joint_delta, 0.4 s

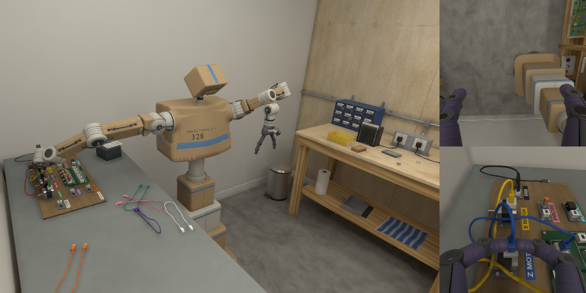R joints -8 91 -118 44 -26 46 -19, -302 -776 83, -81 4 -58, 3 100 2, 4, tips 0 -12 129, 0 9 131. L joints 131 41 -104 124 -84 32 -98, 314 263 195, 0 0 -100, 0 -100 0, 126, tips 0 75 146, 0 -74 147. Torso joints 533. Base. Camera 1316 -889 814, -72 58 -38, 61 79 6

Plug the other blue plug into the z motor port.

R484496478503575509556496t500515490i500475479 L501499502502500501504500 B500500500
